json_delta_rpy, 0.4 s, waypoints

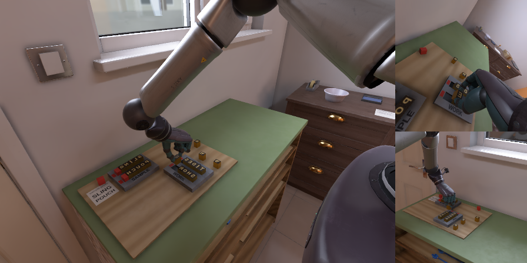R 579 6 943, 1 -1 -100, 9 -100 1, 8, tips 15 31 124, 16 63 125, 7 45 62, -10 42 56, -22 41 51. Base. Camera 140 307 1361, 63 -57 -52, -68 -73 -2

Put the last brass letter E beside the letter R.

{"arm": {"position": {"x": 0.6, "y": 0.4, "z": -5.9}, "rotation": {"roll": 0.0, "pitch": 0.0, "yaw": -0.1}, "grip": 0.00, "thumb": {"thumb_x": 1.0, "thumb_y": 15.1, "thumb_z": -4.9}, "index": {"index_x": 2.0, "index_y": -15.1, "index_z": -4.9}, "middle": {"middle_x": 0.0, "middle_y": 0.1, "middle_z": 0.0}, "ring": {"ring_x": -0.1, "ring_y": 0.2, "ring_z": -0.2}, "little": {"little_x": 0.3, "little_y": 0.0, "little_z": 0.0}}, "base": {"forward": 0.1, "left": 0.0, "turn_left": 0.0}}
